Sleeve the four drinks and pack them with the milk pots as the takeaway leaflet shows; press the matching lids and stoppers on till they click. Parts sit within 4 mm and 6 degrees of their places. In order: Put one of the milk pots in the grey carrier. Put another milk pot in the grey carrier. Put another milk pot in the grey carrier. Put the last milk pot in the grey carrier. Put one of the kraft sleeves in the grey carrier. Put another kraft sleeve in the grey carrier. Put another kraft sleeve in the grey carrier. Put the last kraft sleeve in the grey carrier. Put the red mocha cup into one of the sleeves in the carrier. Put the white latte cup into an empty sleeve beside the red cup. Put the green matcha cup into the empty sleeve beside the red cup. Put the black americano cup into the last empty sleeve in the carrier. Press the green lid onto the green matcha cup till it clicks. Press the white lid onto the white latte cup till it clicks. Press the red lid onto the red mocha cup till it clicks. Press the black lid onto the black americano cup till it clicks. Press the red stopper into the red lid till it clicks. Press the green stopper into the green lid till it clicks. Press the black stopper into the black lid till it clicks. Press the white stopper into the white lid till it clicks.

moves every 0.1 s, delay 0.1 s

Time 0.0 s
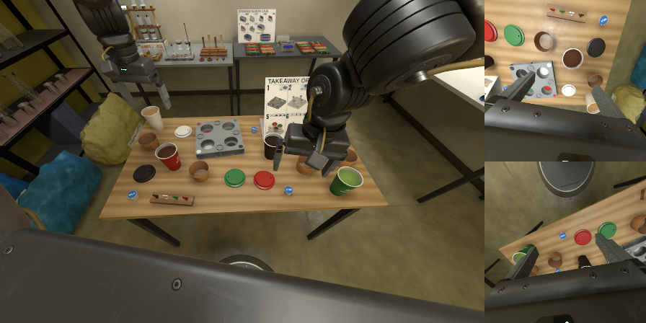C553 R535587306500600500401500516110e593498296 L427576361500600500401500516110e391498310

hold
R500498500 L500498500
R500493500e500494500 L500493500e500494500
R500487500e500486500 L500487500e500486500
R500480499e500479500 L500480499e500479500
R500475499e500476499 L500475499e500476499
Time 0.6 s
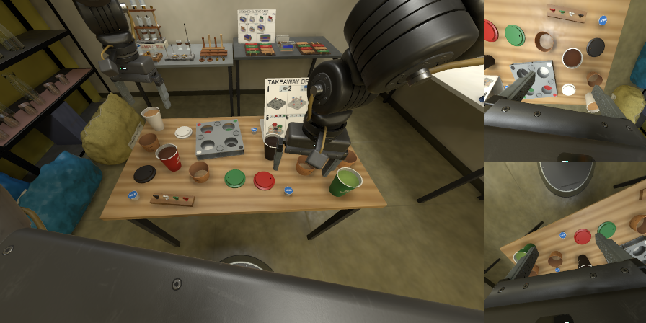C553 R535587306500600500401500516110e594498296 L427575361500600500401500516110e392497310

R500471499e501474498 L500471499e501474499
R500472500e501474498 L500471500e501474499
R500475500e500476499 L500475500e501476500
R500479500e500478501 L501478500e500478500
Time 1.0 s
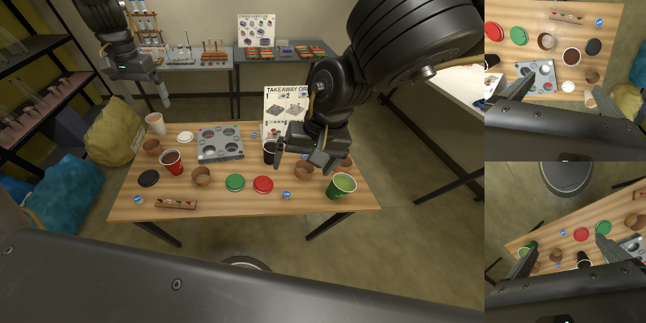C553 R535585306500600500401500516110e594497295 L427574360500600500401500516110e392497310

R500477500e500478500 L501478500e500478500
R500478500e500478500 L500478500e500478500
R500478500e500478500 L500478500e500478500
R500479500e500479501 L500479500e500478500
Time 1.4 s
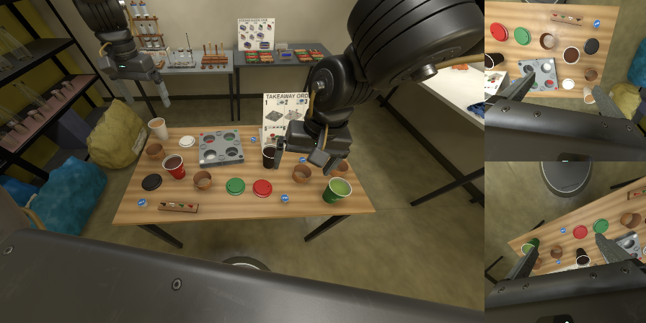C553 R535585306500600500401500516110e594497295 L428574360500600500401500516110e392496310

R500477500e500477500 L500477500e500478500
R500478500e500478500 L500477500e500478500
R500479500e500478500 L500479500e500479500
R500479500e500479501 L500480500e500479500
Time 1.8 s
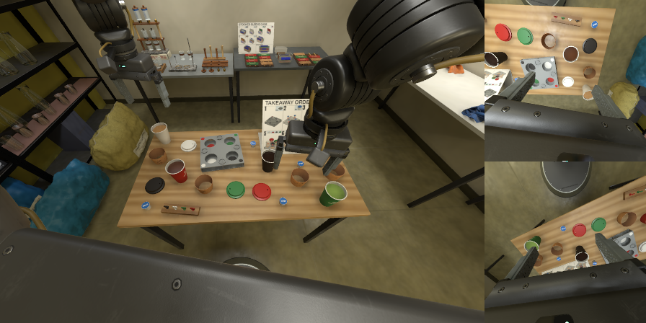C553 R535585306500600500401500516110e594497295 L427574360500600500401500516110e392497310

R500481500e500480501 L500481500e499480501
R500485500e499482503 L500484500e498482502
R500492499e499489503 L500491500e498489502
R500497500 L500497500
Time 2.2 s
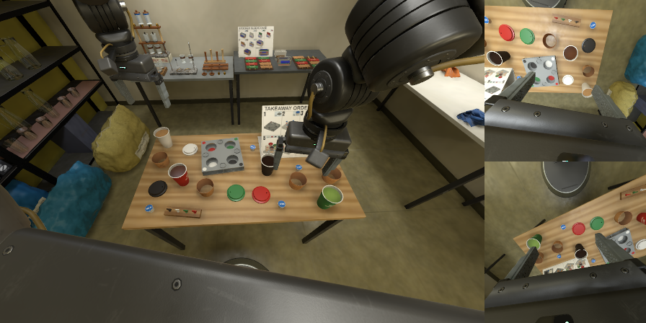C553 R535586306500600500401500516110e593497296 L427575361500600500401500516110e392497310

hold
hold
hold
hold
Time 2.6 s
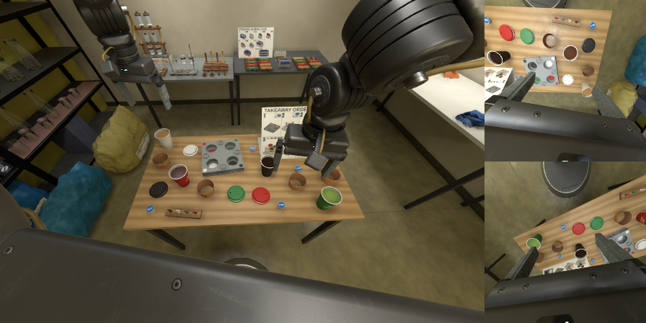C553 R535587306500600500401500516110e593498296 L427576361500600500401500516110e391498310

hold
L499499499
L497499500
L494498500501500500500
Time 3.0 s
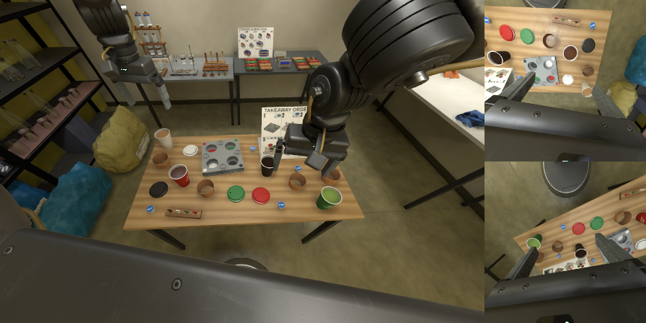C553 R535587306500600500401500516110e593498296 L427576360500600500401500516110e391498310

L491496499502500500500e494495491
L487495498503501500500e492492487
L484494497503501499500e490492485
L482494497504501499500e487493483
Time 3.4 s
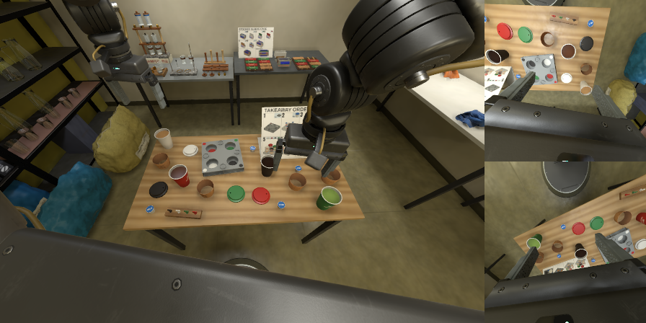C553 R535587306500600500401500516110e593498296 L422574360500600503401500517110e388495306

L479494496504501499500e486492480
L477494495504501499500e484492478
L475494494504501498500e482493475
L473494492505501497500e480495472
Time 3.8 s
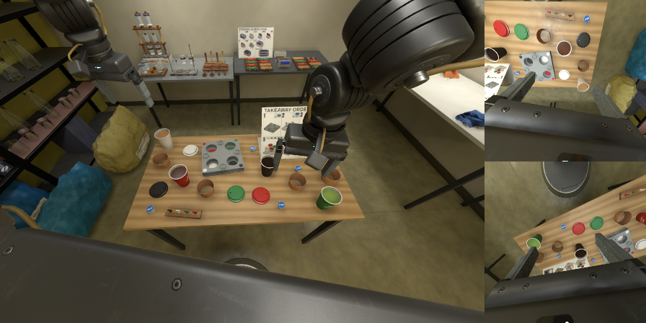C553 R535587306500600500401500516110e593498296 L415572359502600508402501518110e384493300

L470495489505501497500e479496469
R500499499 L468497486505501497500e477498467
L467499485505500497500e476500466
L465502483505499497500e475504464
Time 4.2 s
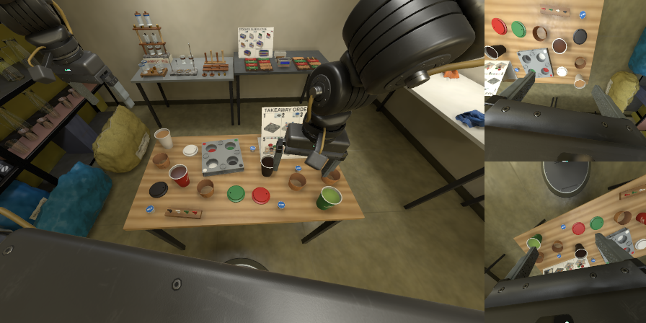C553 R535587306500600500401500516110e594498296 L401571354507599516402504520110e372492285

L463505481504499497500e474508463
L460509479504498497500e473512462
L460513477504497497500e474516463
L461518475503497497500e474520464
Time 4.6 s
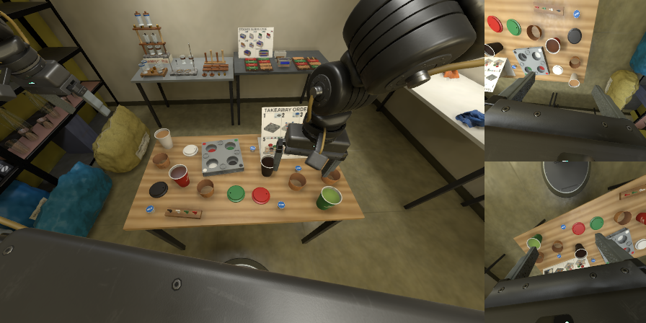C553 R535587306500600500401500516110e594498296 L388573347511597521402507518110e364495274

L463523473502497497500e474526467
L468528473501498496500e475529470
L475533474500499496500e477533473
L482538475499500495500e479536478
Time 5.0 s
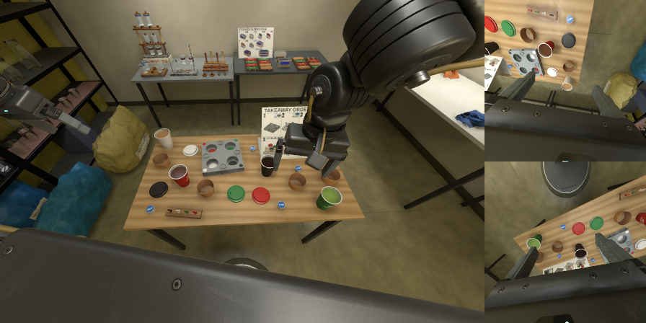C553 R535587306500600500401500516110e594498296 L373585336517596524402513515110e351508257

L490542477499502495500e481539482
L499544480499505495500e482541486
L507544483499507495500e485542493
L515544486499508495500e487544498
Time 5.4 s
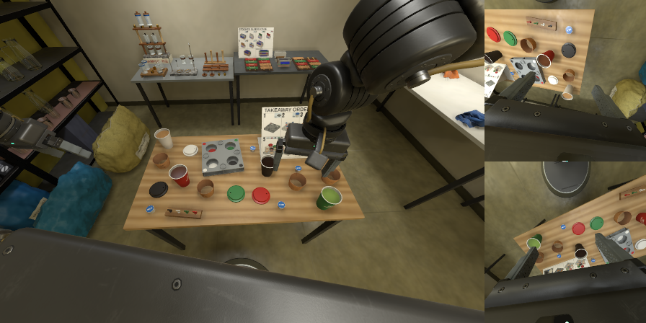C553 R535587306500600500401500516110e594498296 L371602327525594522404521520110e344524252

L522543489499510495500e490543504
L527541492499513496500e493540510
L531538494499515497500e495538515
L534534496499516497500e497535519
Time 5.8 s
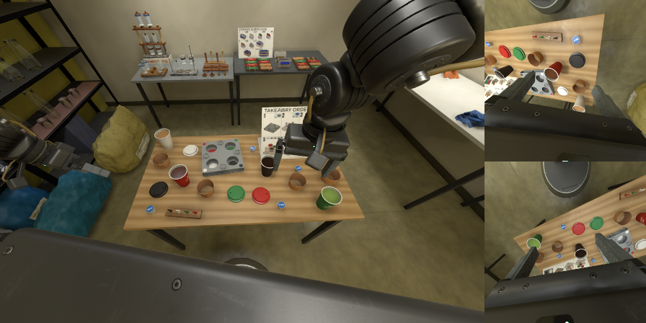C553 R535587306500600500401500516110e594498296 L379616324533593517409526533110e341536253

L536529499500517498500e500530524
L535526499501518499500e503526527
L534522500501519501500e504521528
L532518501502519502500
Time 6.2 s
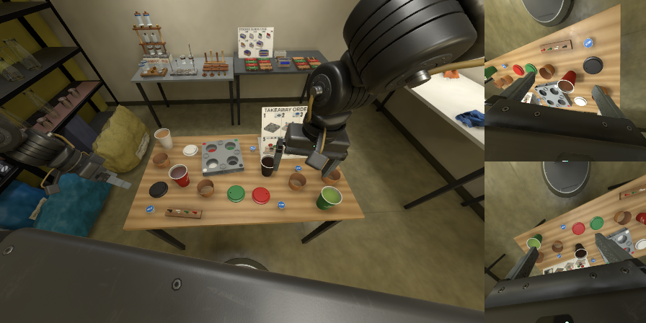C553 R535587306500600500401500516110e594498296 L393628323538592509421528554110e341549262

L529516500502520503500
Re501500500 L526512501502520503500e508507530
L521508501502520505500e509500530
L518506502503520506500e510495531
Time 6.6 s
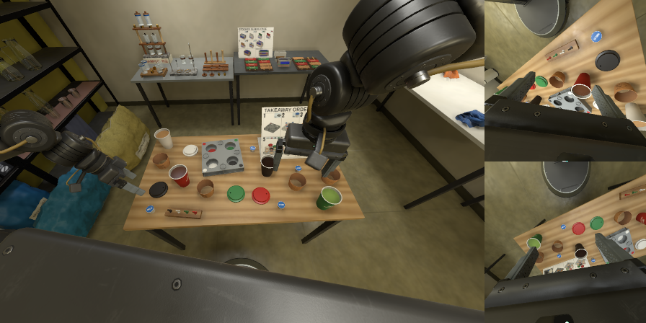C553 R535587306500600500401500516110e593498296 L403634323536593502435524572110e344555273

Re500499500 L514505502504521507500e511492531
Re500500499 L508503502503518507500e510490525
L504500503503516508500e509488523
Re500499499 L501498502503515508500e510487521
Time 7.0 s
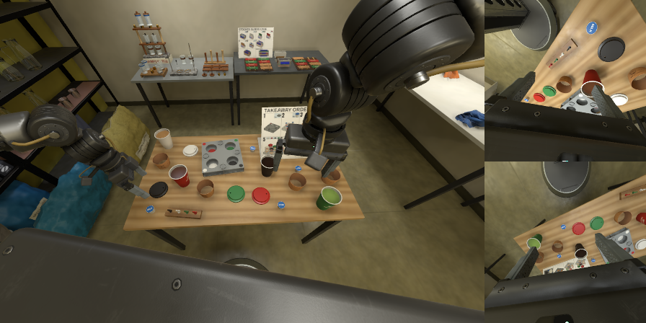C553 R535587306500600500401500516110e593498296 L408635324527596497456515589110e348552284

L498497503503514508500e510486518
L495497504503513508500e508484515
L494496504502511508500e508483514
L493495503502510508500e508485512
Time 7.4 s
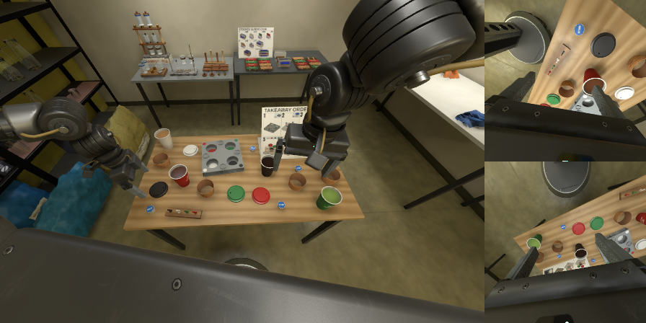C553 R535587306500600500401500516110e593497296 L407634326514599497474506596110e352545292

L492494503502509508500e508485511
L491495502502508507500e507485508
L492495503502506506500e505486506
L493496502501505505500e506490506
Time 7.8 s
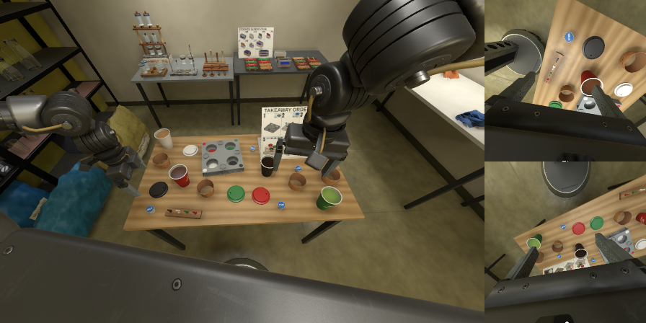C553 R535587306500600500401500516110e593497296 L404632327506600499484502599110e354540295

L494495502501504504500e503491503
L495497501500503503500e502493502
L497497501500502502500
hold
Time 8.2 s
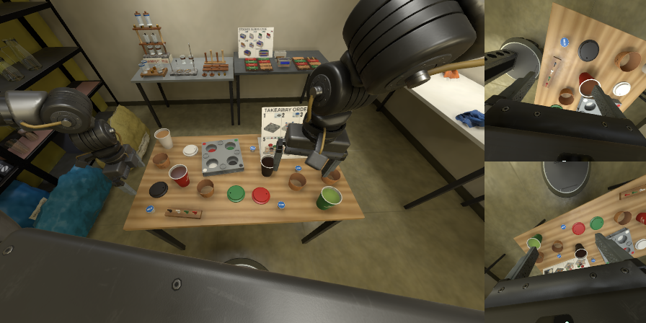C553 R535587306500600500401500516110e593497296 L402631328501600500488500599110e356537296

hold
hold
L491505495501500500460
L482513490501500500460e486520481
L479531489500499500460e485531482
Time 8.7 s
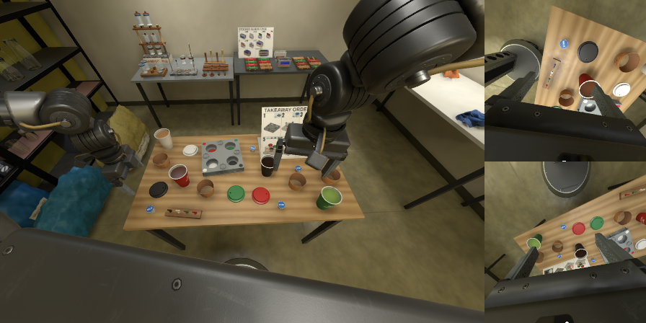C553 R535587306500600500401500516110e593497296 L400632327500600500489500599110e355537296

L482547491e490535490
L487556494500500500460e496534498
Re500501500 L490558496e500530501
L493558497e503529504
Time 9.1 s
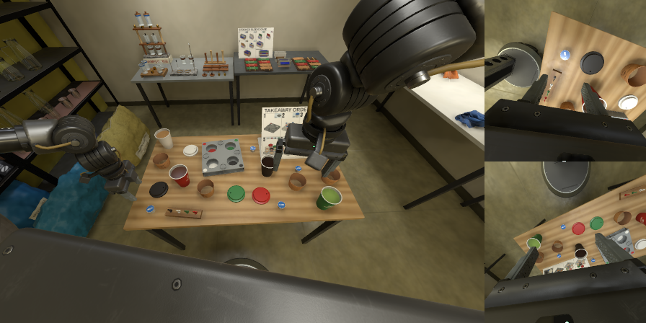C553 R535587306500600500401500516110e594497296 L394650324500600500489500599059e352550292

L493558497e505529506
L493557496501499500500e508528509
L492556496e509525510
L493546497e509520510
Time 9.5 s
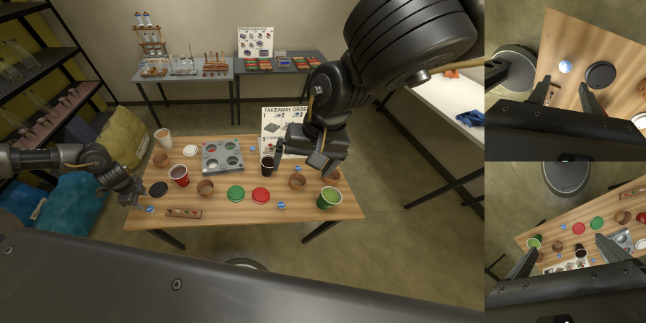C553 R535587306500600500401500516110e593498296 L390673322500600500488500599055e353561294

L495533498
L499517500
hold
hold
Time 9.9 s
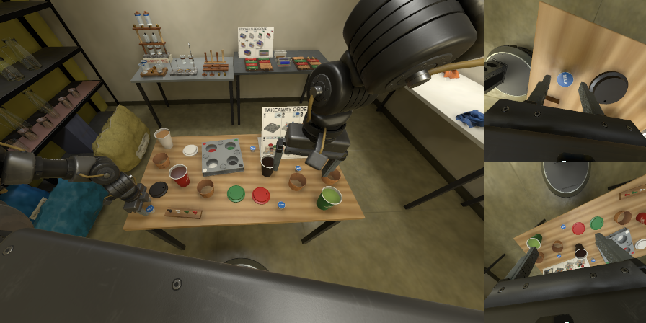C553 R535587306500600500401500516110e594497296 L388685321500600500488500599055e356567297

hold
hold
L500511500
L501522500
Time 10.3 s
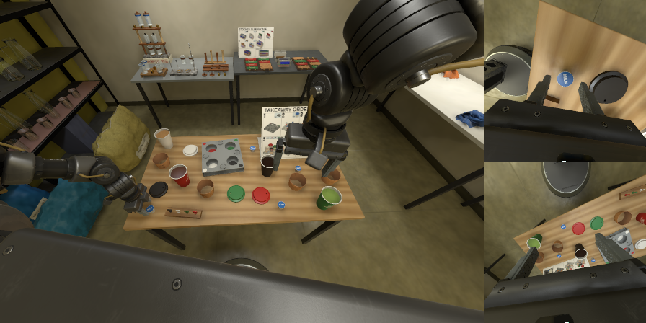C553 R535587306500600500401500516110e594497296 L389685322500600500488500599055e356567297

L501523500e507517504
L501515500e504512501
L500507500e501506499
L500502500e500503499
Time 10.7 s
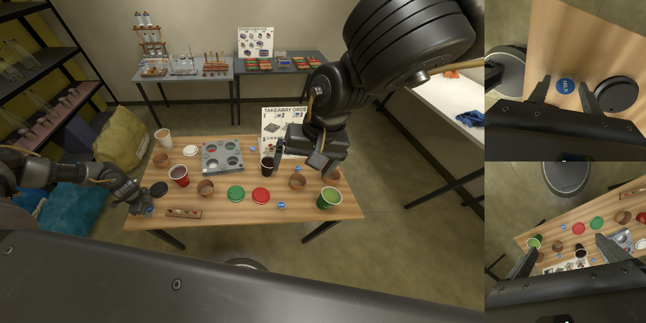C553 R535587306500600500401500516110e593498296 L389693321500600500488500599055e359573299

hold
hold
hold
L500500500500500500475
hold
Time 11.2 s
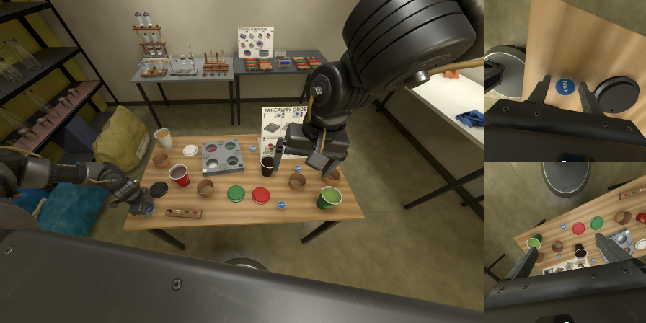C553 R535587306500600500401500516110e593498296 L389693322500600500488500599055e359573298

hold
hold
hold
hold
L503494502500501500494
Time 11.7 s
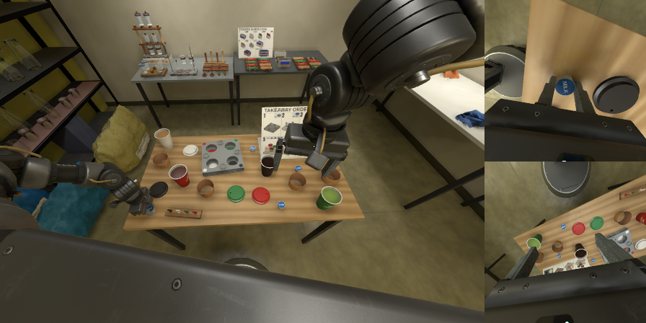C553 R535587306500600500401500516110e593498296 L389693322500600500488500599034e359574298

L509484506
L517473512500502500500
L526463518499503500500
L532458523499503500500
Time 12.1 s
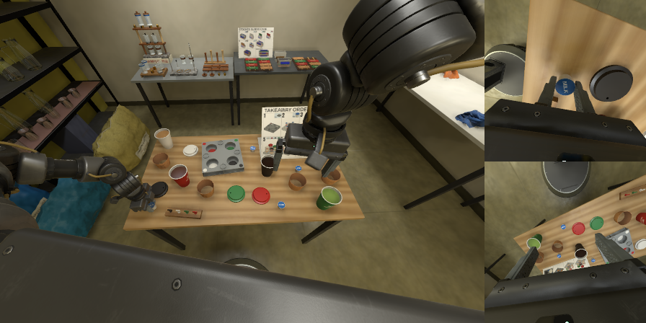C553 R535587306500600500401500516110e594498296 L393686325500600501490499600034e359571299

L534456524499503500500
L535458524500504500500
L536461526500504501500e522482529
L540469528500504501500
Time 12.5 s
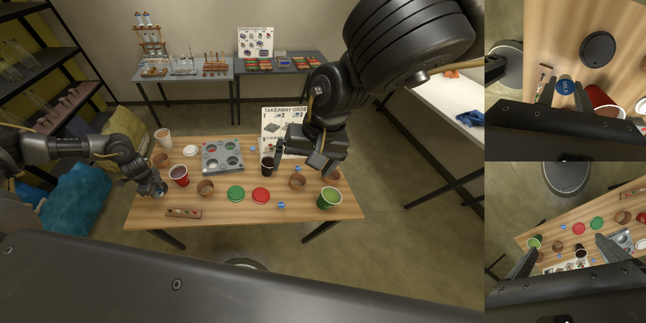C553 R535587306500600500401500516110e593498296 L406669334500600500495500600034e362565306

L544478531500505500500
L547489532499505500500
L549495535500505500500
L549500535500505500500
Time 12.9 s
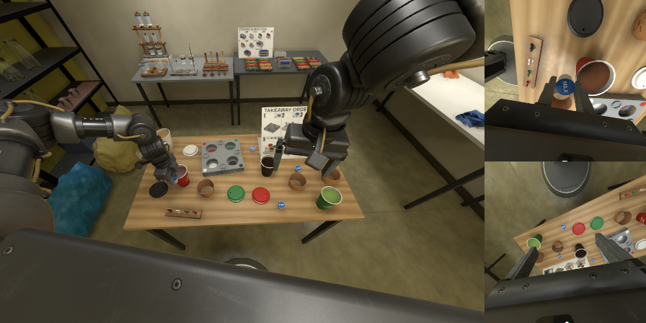C553 R535587306500600500401500516110e593498296 L424661346500600500501500600034e375561319

L548503534500505500500
L548508533501505500500e551505526
L547514533501505500500e554509523
L545519532501505500500e557513520
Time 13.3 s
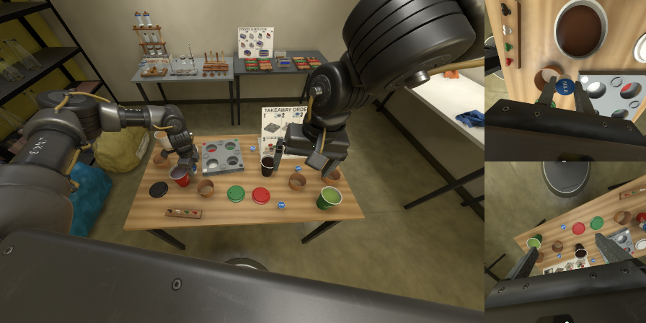C553 R535587306500600500401500516110e593498296 L445664361500600500509500600034e401564334

L545521532500505500500
L545521532501505500500
L546521533501505500500
L540519528501504500500
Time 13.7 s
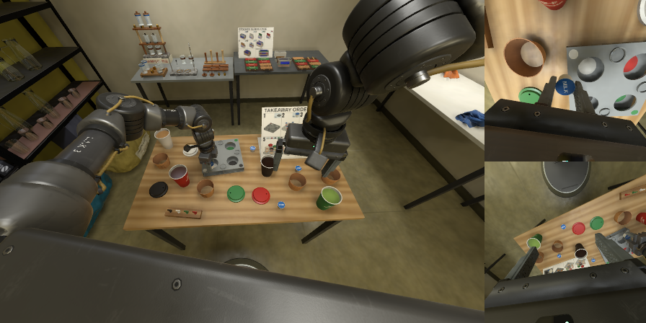C553 R535587306500600500401500516110e593498296 L464672374500600499516501599034e426571338

L531514522501503500500
L519509514501502500500
hold
hold
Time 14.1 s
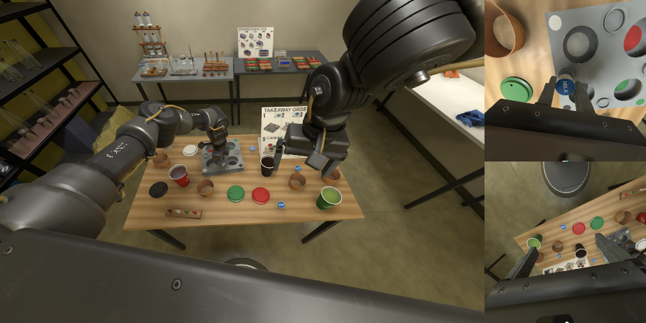C553 R535587306500600500401500516110e593498296 L472676380500600500519500598034e441575337

hold
hold
L500509500
L500516500
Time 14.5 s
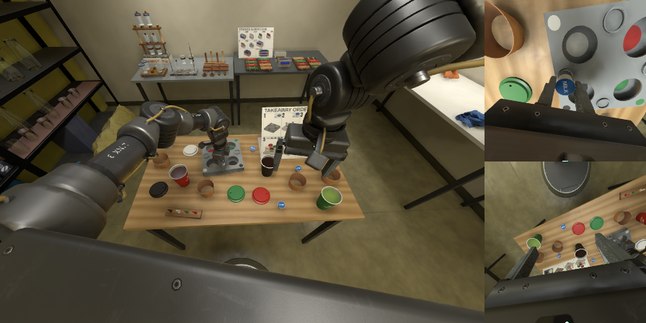C553 R535587306500600500401500516110e594498296 L473677380500600500519500598034e442575337

L500517499
L499511501
L500506500
hold
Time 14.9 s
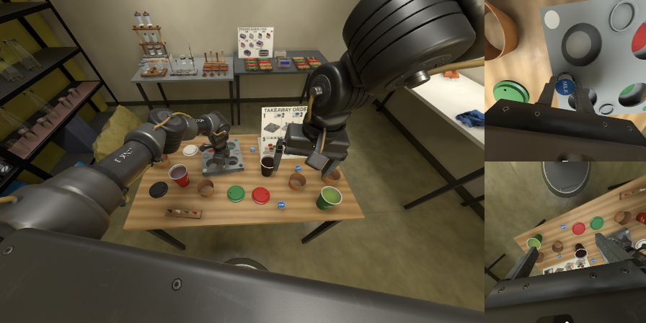C553 R535587306500600500401500516110e593498296 L472682380500600500519500598034e444580336

hold
R500500500500500500460 L500500499500500500521
R500500500500500500460
R500500500500500500460
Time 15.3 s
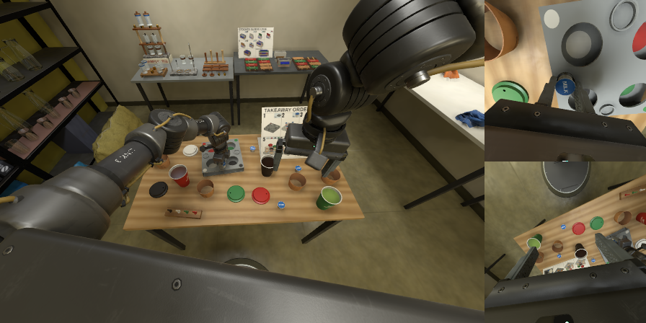C553 R535587306500600500401500516110e593498296 L472683380500600500519500598041e444580336

hold
R500500500500500500460
hold
hold
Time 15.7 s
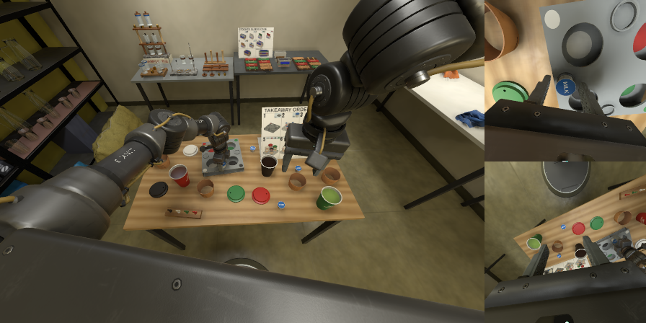C553 R535587306500600500401500516058e593498296 L472683380500600500519500598055e444580336

hold
R500500500500501500500 L499498500
R503501504500504500500 L500487500
R506504509500509500500 L498473499
R509516515500514500500 L492460493
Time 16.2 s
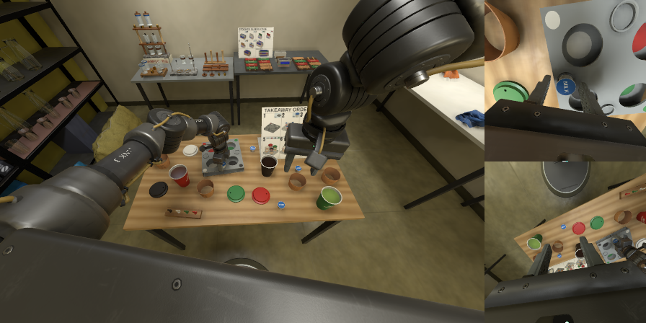C553 R535587307500600500402500518054e594498296 L472681380500600500519500598055e443579336

R510530517500516500500 L483454484e452462508
R508545515500514500500 L475453476
R506554512501510500500 L469456471
R505559509501508500500 L467458468
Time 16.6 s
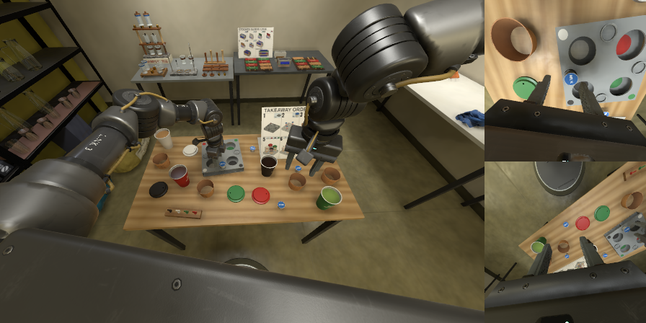C553 R539598313500600499407500537054e595506301 L467664375500600501519499598055e426565339

R505560508501508500500 L466458467
R505561508501508500500e497546518 L467458467e452469487
R505561508501508500500e497546515 L467458468e458463486
R505560508500508500500e498547512 L467458468e462461484
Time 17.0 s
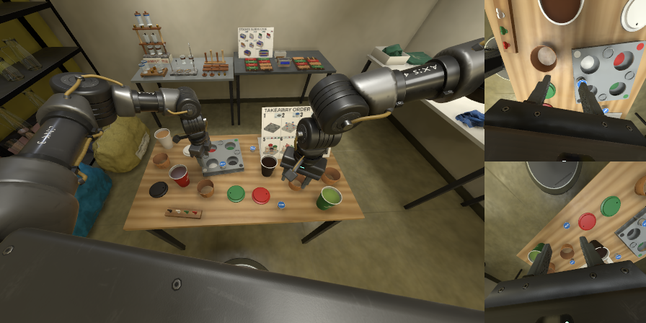C553 R541622316500600500412500547054e595525309 L454648362500600501519499598055e405554336

R505560508500508500500e499548510 L467459468e464459480
R505560508501508500500 L467459467e462463476
R505561508501507500500 L468460468e466465474
R505560509501507500500 L473467473e472470476
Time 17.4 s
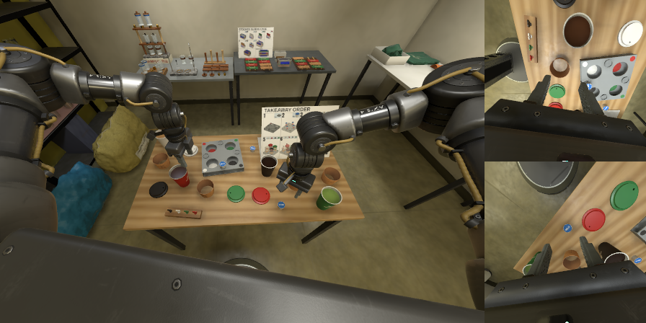C553 R543649320500600499418501558054e594548314 L439629349500600501519499598055e386535325

R505560509501508500500 L481476481e482478482
R505561509501508500500 L490488490
R505559509501508501500
R504549508501506501500
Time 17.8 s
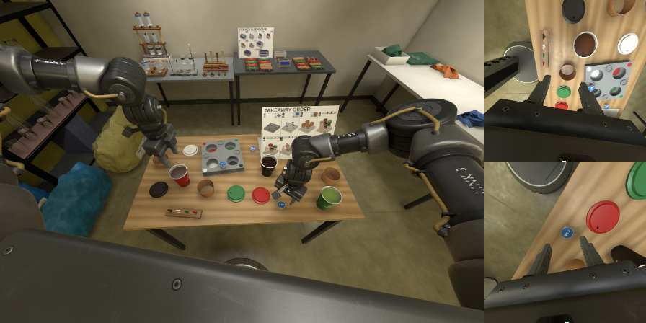C553 R545669323501600499424501565054e592563314 L433621343500600501519499598055e381530321

R503534506501504500500 L500500500
R501517503501502500500
hold
hold
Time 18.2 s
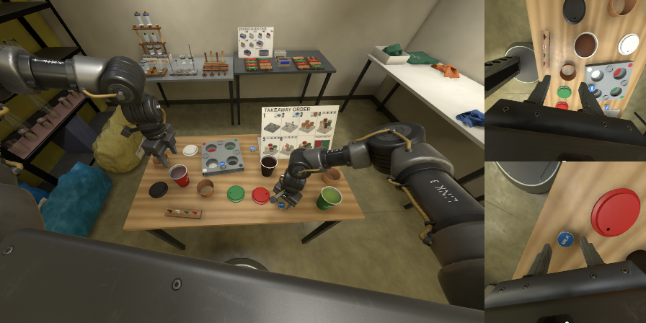C553 R546684325500600500428500570054e590574312 L433621342500600500519500598055e380529320

hold
hold
R499511501
R499521501
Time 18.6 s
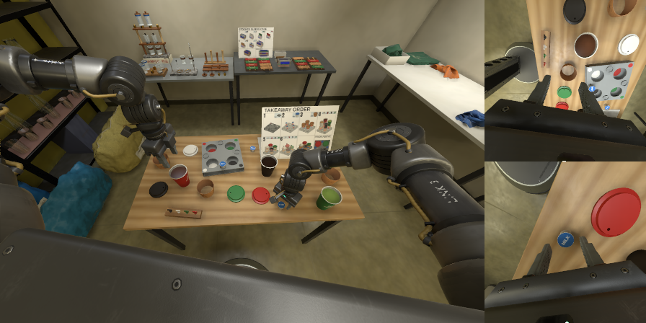C553 R547685325500600500428500570054e591574312 L433621342500600500519500598055e381529320

R499523500
R500515500
R500507500
hold
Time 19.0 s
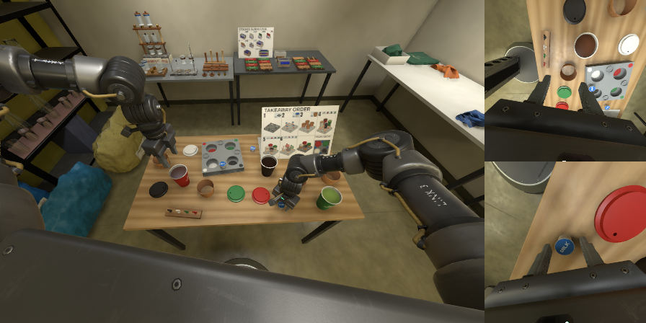C553 R546692325500600500428500570054e588580311 L433621342500600500519500598055e381529320

hold
R500500500
hold
R500500500500500500475
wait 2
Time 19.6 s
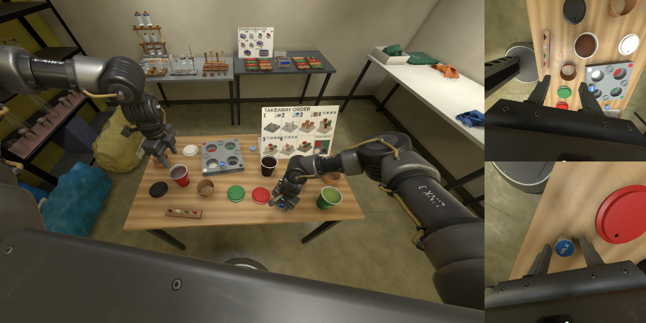C553 R546693325500600500428500570054e588580311 L433621342500600500519500598055e381529320

hold
hold
hold
R501497500500504500500
R504493500500511500494
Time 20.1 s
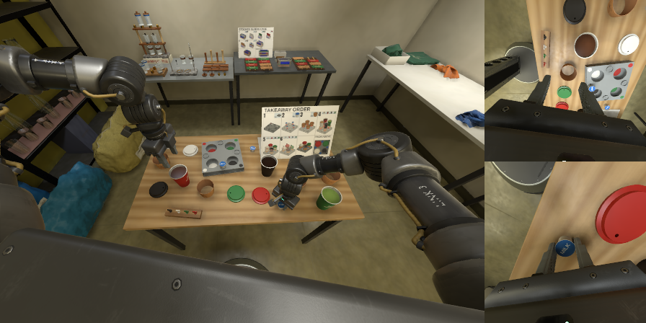C553 R546693325500600500428500570034e588580311 L433621342500600500519500598055e381529320

R507488500500521500500
R510483500500529501500
R512480500500534501500
R512478500500536500500
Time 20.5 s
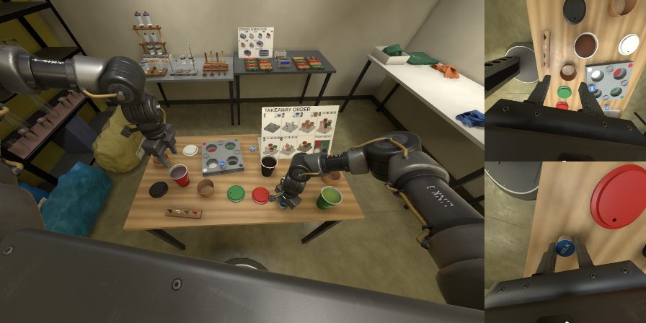C553 R549687326500600500453499588034e595578310 L433621342500600500519500598055e381529320

R511479501499536500500
R511479501499536500500
R512479501500536500500
R512479500500536500500
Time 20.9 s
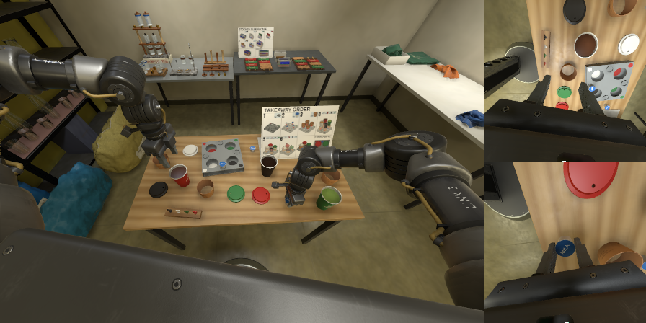C553 R553680326500600500495500600034e601576308 L433621342500600500519500598055e381529320

R512479500500536500500
R512479500500536500500
R512478501500536500500
R512479501499536500500e512488496 L500500500
